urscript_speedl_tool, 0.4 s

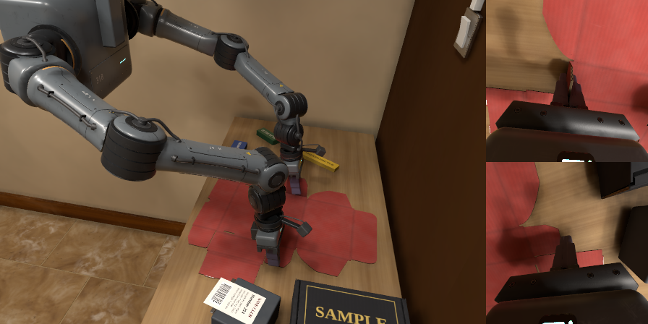R 112 761 664, 16 99 -5, -28 0 -96, 0. L 207 771 971, 23 97 -6, -28 0 -96, 7. Base. Camera 797, 2 57 82, 100 -4 0

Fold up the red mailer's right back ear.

speedl(in_tool([-0.009, -0.015, 0.054, 0.00, 0.00, 0.00]), a=5) # right
rq_move(255) # right
speedl(in_tool([0.000, 0.000, 0.000, 0.00, 0.00, 0.00]), a=5) # left
rq_move(255) # left
set_base([0.000, 0.000, 0.000])
